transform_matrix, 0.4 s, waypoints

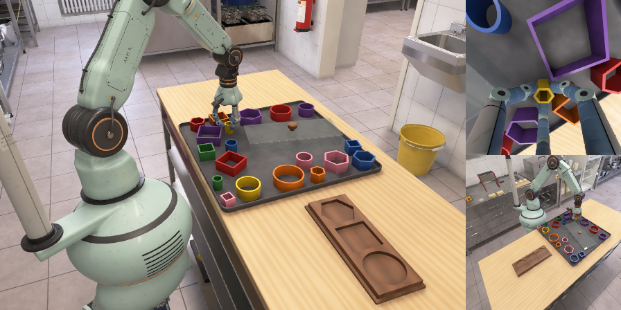R 4 -489 38, 0 0 -100, 98 -21 0, 26, tips 0 -20 146, 18 11 147, -19 11 147. Base. Camera -838 340 705, 58 -59 -56, -72 -70 -1
matrix: 0.214 0.977 0.005 0.004 0.977 -0.214 0.000 -0.489 0.001 0.005 -1.000 0.038; gripper: 0.026; thumb: 0.000 -0.020 0.146; index: 0.018 0.011 0.147; middle: -0.019 0.011 0.147
base: 0.000 0.000 0.000

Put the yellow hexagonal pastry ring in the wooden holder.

matrix: 0.214 0.977 0.005 -0.006 0.977 -0.214 0.000 -0.487 0.001 0.005 -1.000 0.075; gripper: 0.010; thumb: 0.000 -0.009 0.141; index: 0.003 0.002 0.138; middle: -0.003 0.002 0.138
